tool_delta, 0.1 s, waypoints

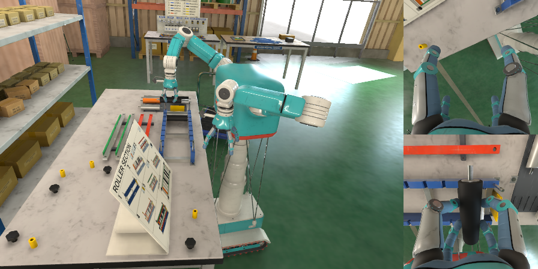R -151 572 1409, -1 100 0, 66 1 75, 49, tips 0 -31 123, 31 0 122, 0 31 123, -31 0 123. L 108 519 858, 0 100 0, -44 0 90, 126, tips 0 73 123, 73 0 123, 0 -73 123, -73 0 123. Base. Camera 1586, 3 49 87, 100 -6 0

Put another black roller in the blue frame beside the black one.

R449484509500500499485t500513496i485500495m500484494r516500494 L500501500500500500500 B501500500
